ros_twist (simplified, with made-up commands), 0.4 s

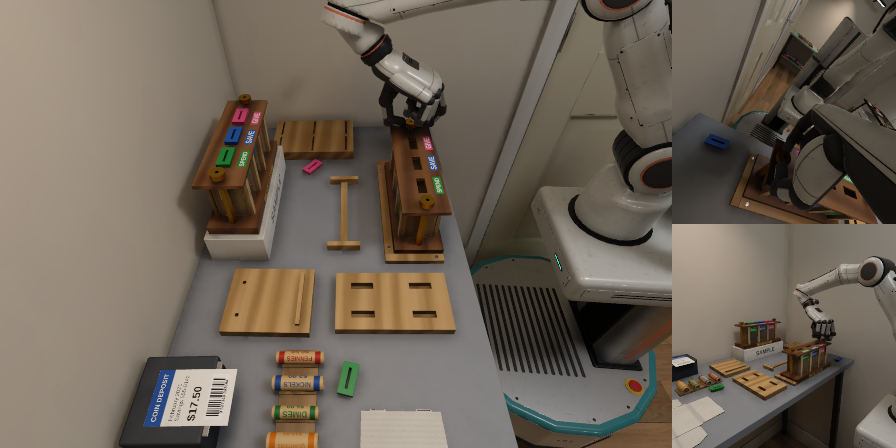R 522 -112 134, -3 -2 -100, -100 6 3, 9, tips 24 44 155, 25 86 156, 9 64 89, -14 61 79, -31 60 72. Base. Camera 610 644 620, 9 -67 -73, -100 -10 -3

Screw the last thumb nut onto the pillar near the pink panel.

twist: {linear: {x: 0.006, y: 0.002, z: 0.001}, angular: {x: 0.02, y: 0.00, z: -1.50}}
gripper: {position: 0.000}
thumb: {thumb_x: 0.000, thumb_y: 0.000, thumb_z: 0.000}
index: {index_x: 0.000, index_y: 0.000, index_z: 0.000}
middle: {middle_x: 0.000, middle_y: 0.000, middle_z: 0.000}
ring: {ring_x: 0.000, ring_y: 0.000, ring_z: 0.000}
little: {little_x: 0.000, little_y: 0.000, little_z: 0.000}
cmd_vel: {linear: {x: 0.000, y: 0.000}, angular: {z: 0.000}}
